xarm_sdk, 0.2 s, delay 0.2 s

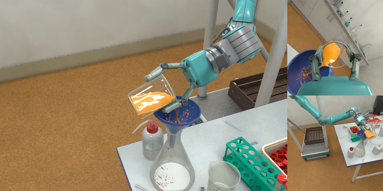R 969 599 327, 96 17 -22, 28 -58 77, 67. Camera 1148 1044 702, -24 -75 -62, -94 33 -4
arm.set_servo_cartesian([969.1, 599.4, 327.3, 106.0, -37.1, 90.1])
arm.set_gripper_position(591)

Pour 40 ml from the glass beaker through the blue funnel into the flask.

arm.set_servo_cartesian([966.4, 599.3, 328.3, 100.7, -36.9, 93.3])
arm.set_gripper_position(540)
